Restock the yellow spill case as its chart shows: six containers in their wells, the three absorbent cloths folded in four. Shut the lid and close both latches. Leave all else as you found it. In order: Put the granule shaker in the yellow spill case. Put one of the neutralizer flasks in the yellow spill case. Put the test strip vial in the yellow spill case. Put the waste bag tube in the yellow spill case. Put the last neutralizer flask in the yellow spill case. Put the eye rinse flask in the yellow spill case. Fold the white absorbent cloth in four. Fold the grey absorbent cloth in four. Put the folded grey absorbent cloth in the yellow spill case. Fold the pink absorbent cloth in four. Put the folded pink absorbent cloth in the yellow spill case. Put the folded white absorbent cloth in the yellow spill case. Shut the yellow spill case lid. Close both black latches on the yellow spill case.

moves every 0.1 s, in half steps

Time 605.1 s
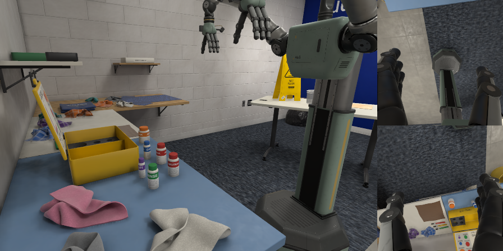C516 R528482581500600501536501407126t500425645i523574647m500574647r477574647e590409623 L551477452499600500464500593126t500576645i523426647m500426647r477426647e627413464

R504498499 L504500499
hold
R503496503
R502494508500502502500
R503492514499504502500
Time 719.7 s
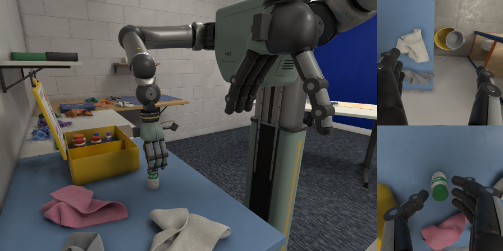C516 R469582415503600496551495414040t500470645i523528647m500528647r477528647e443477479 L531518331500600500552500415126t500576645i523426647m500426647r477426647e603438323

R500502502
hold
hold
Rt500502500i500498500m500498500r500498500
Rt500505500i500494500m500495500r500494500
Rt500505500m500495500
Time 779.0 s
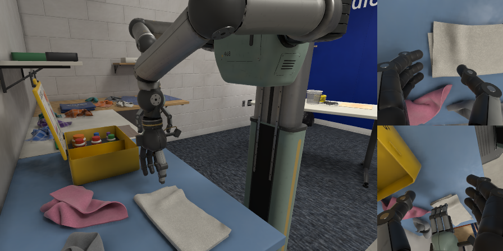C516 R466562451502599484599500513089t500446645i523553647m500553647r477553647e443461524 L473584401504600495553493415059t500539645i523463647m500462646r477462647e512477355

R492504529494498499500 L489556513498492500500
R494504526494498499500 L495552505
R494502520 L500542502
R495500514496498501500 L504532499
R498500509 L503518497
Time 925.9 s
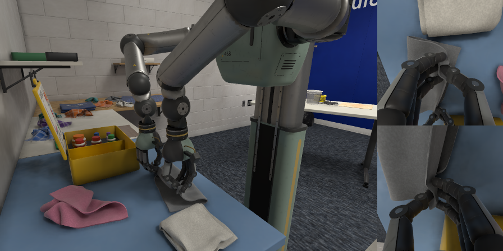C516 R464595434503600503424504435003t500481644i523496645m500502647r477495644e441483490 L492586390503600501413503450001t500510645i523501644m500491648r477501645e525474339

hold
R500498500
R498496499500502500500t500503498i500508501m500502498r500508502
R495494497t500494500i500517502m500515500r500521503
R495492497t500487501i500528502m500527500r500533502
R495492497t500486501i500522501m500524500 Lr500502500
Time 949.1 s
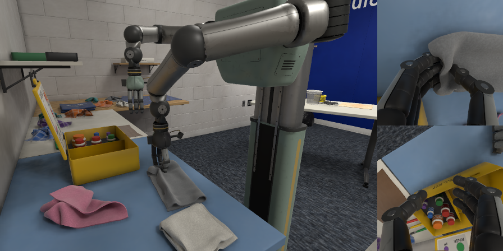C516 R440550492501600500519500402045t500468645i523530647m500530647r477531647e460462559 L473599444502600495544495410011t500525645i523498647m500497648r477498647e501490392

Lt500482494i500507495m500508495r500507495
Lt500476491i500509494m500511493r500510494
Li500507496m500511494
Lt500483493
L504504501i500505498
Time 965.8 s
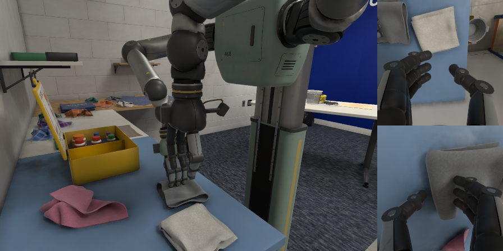C516 R486597416511596476542474413045t500468645i523530647m500531647r477532646e443490487 L498553354500600500535500406030t500525645i523477646m500477647r477477647e557453321

hold
Rr500499501
R502500501
hold
Rr500498500
R500500502
hold
Rt500501500i500498500m500498500r500497500
Rt500505500i500495500m500495500r500494500
Ri500495500m500495500
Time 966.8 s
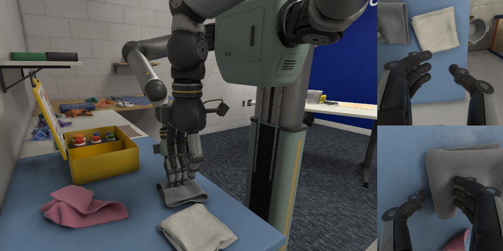C516 R486598416511596476542474413043t500469645i523529647m500529647r477530647e443490487 L498553354500600500535500406030t500525645i523477646m500477647r477477647e557453321

Rt500505500i500495500m500495500r500494500
Rt500505500i500495500m500495500r500494500
Rt500505500i500495500m500495500r500494500
Rt500505500i500495500m500495500r500494500
Rt500505500i500495500m500495500r500494499
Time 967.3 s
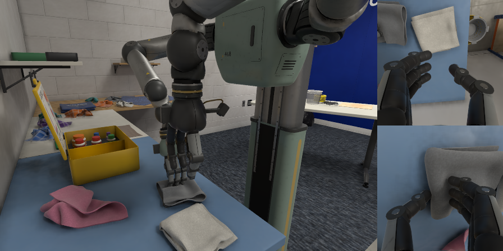C516 R487598416511596476541474413028t500476645i523521647m500522647r477522647e443490487 L498553354500600500535500406030t500525645i523477646m500477647r477477647e557453321

R502502501t500505500i500495500m500495500r500494499
Rt500505500i500495500m500495500r500494500
R500502502t500505500i500495500m500494500r500495500
Rt500505500i500495500m500494500r500494500
R500502502t500504500i500494499m500494499r500493499
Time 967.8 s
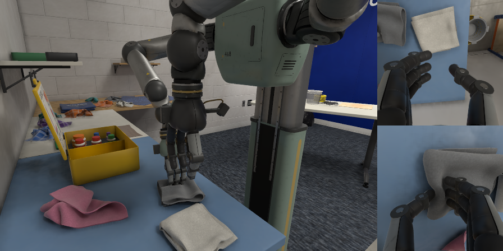C516 R487598416511596476542473413015t500483645i523515647m500515647r477517647e443490487 L498553354500600500535500406030t500525645i523477646m500477647r477477647e557453321

Rt500504500i500494499m500493499r500493499
Rt500504500i500495500r500494499
R500504502t500505500i500495500m500494500r500494500
Rt500505500i500495500m500494500r500494500
R501502504t500501499i500494499m500493499r500493499
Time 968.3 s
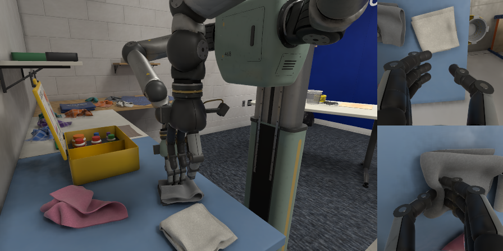C516 R487598415511596476542473413009t500485646i523509647m500512648r477512648e443491487 L498553354500600500535500406030t500525645i523477646m500477647r477477647e557453321

Rt500501499i500493499m500497498r500498499
Ri500493499m500498498
Ri500493499
R501504504t500506498i500497499m500495499r500495499
Rt500514494i500493496m500491497r500491497
Rt500521490i500489494m500487495r500487495
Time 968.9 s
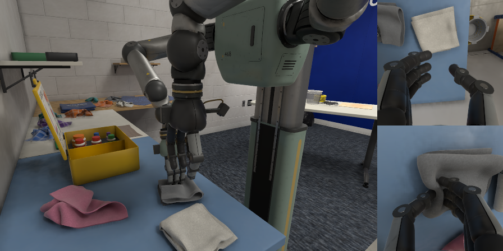C516 R487598415511596476541473413008t500485645i523505647m500510647r477511647e443490487 L498553354500600500535500406030t500525645i523477646m500477647r477477647e557453321

Rt500522489i500488494m500486494r500487494
Ri500490495r500489495
hold
hold
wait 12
R500492500502500501500
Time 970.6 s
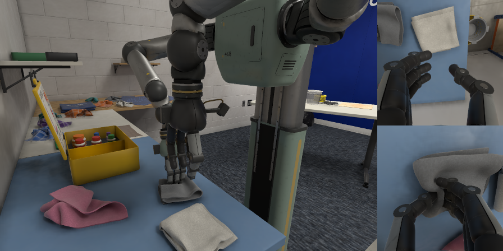C516 R487598415511596476542474413005t500487644i523502645m500510647r477507646e443491487 L498553354500600500535500406030t500525645i523477646m500477647r477477647e557453321

R502484500507500503500
R503472495509500504500
R504458493509502504500
R506444490511502504500
R504438491514502505500
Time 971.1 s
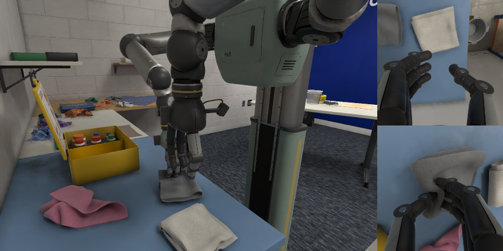C516 R487588413508598484541483411005t500488644i523501645m500511647r477504644e443484480 L498553354500600500535500406030t500525645i523477646m500477647r477477647e557453321

R503436493514508505500e508450457
R499434496514514505500e509446461
R495434497514518505500
R494436499513520503500
R488438501511520504500
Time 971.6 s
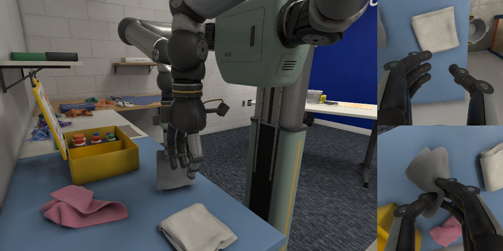C516 R486570412502600495528495404005t500488644i523501645m500511647r477503644e446471471 L498553354500600500535500406030t500525645i523477646m500477647r477477647e557453321

R480440503509518504500r500495498e506444490
R473444506509520502500e511426493
R470452511506524501500e509426504
R462456515504528501500e501444522
R457458516500530500500 L501498504
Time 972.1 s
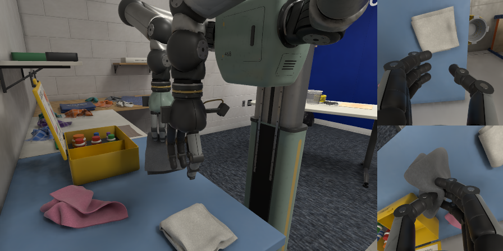C516 R477557414500600501506501400005t500488644i523500645m500511647r477503644e447454472 L498553354500600500535500406030t500525645i523477646m500477647r477477647e557452321

R453462517500530500500
R449464520500528500500
R449466520500528500500e500464533
R451466518500528500500e503458530
R451464518500528500500e501472531
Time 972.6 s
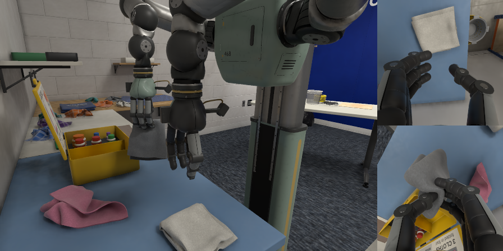C516 R463547419500600500479500402005t500488644i523500645m500511647r477503644e446446483 L498553354500600500535500406030t500525645i523477646m500477647r477477647e557452321

R451466520500526500500
R453468517500524500500
R460474515500522502500
R472480513500516502500
R481484508500512500500
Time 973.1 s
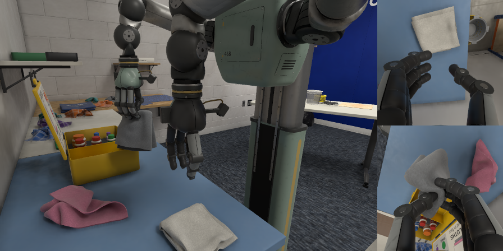C516 R452540422500600500461500408005t500488644i523500644m500511647r477503644e445443491 L498553355500600500535500406030t500525645i523477646m500477647r477477647e557453321

R491492504
Rt500518491
hold
R502498501
hold
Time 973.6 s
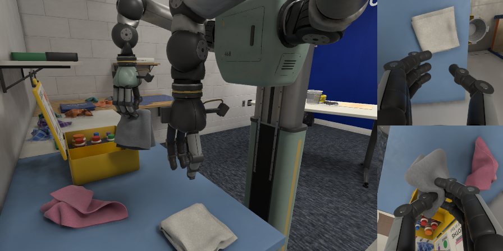C516 R451540422500600500459501409005t500489644i523500644m500511647r477503644e445443492 L498553354500600500535500406030t500525645i523477646m500477647r477477647e557453321

hold
hold
hold
hold
hold
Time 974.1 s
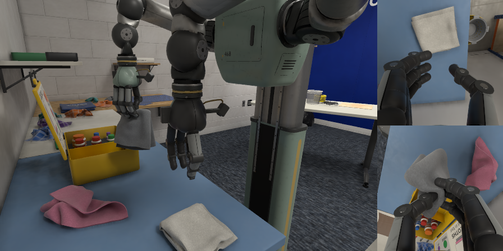C516 R452540422500600500459501409005t500489644i523500644m500511647r477503644e445443491 L498553354500600500535500406030t500525645i523477646m500477647r477477647e557453321

hold
hold
hold
R503498512500504500500t500516493i500495498m500487495
R504498526500508500500t500513494i500497498m500489495r500498499
R503498540500510500500t500511495i500498499m500490496r500499500
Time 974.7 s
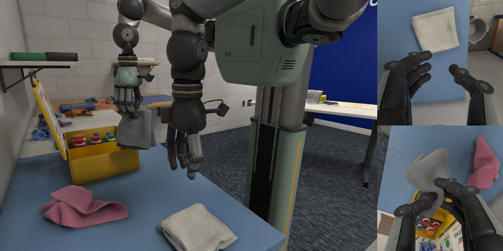C516 R452540425500600501457501410005t500488644i523500645m500511647r477503644e445443494 L498553354500600500535500406030t500525645i523477646m500477647r477477647e557453321

R506500552500514500500t500509496r500500501
R506500562500518500500t500508497i500499500m500491497e502490551
R508500570500518500500t500507497r500500499e507478558
R509498572500520500500i500499500r500500499e508484562
R509500574500520500500t500506498m500492498
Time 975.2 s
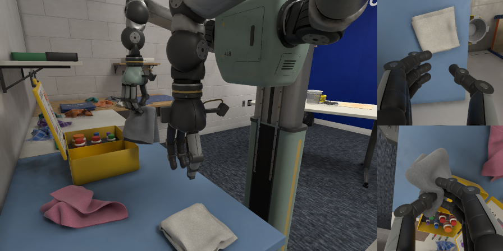C516 R453540441500600500443500418006t500488644i523502645m500512648r477505645e446440509 L498553355500600500535500406030t500525645i523477646m500477647r477477647e557453321

R505504573500522500500
R500510572500522500500r500499500
R498516570502520500500m500492497
R495520567502518500500
R490528562500516500500
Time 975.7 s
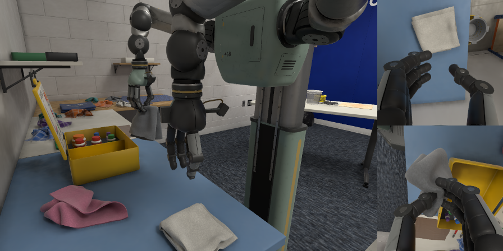C516 R453543460500600500428500430006t500487645i523502646m500511648r477506645e447446528 L498553355500600500535500406030t500525645i523477646m500477647r477477647e557453321

R485532559500516502500e510526553
R486532553500514502500e510522545
R488528544500512500500
R491522533500510500500t500506498i500499500
R493514522
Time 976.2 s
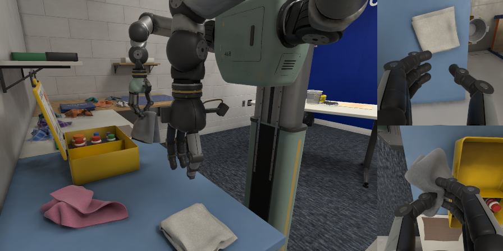C516 R450552473500600500420500439006t500487645i523502646m500511648r477506645e450452541 L498553355500600500535500406030t500525645i523477646m500477647r477477647e557453321

R496506511
R501500504502502500500
hold
hold
hold
